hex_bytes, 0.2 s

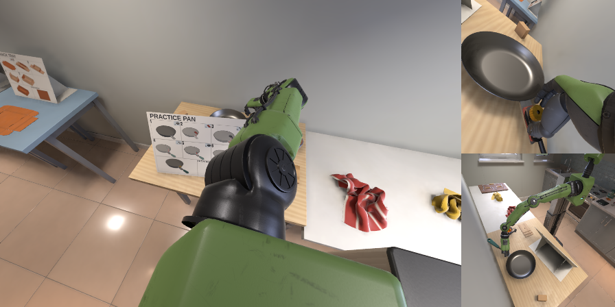R 133 629 708, 9 99 12, -81 0 58, 44, tips 15 17 124, 24 76 125, 6 76 125, -10 40 66. Base. Head -74 56. Camera 699, 0 83 56, 100 0 0

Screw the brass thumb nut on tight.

800800800800800800A127FF8497FF7F97CE7FF8007C6801800800800800800800800800
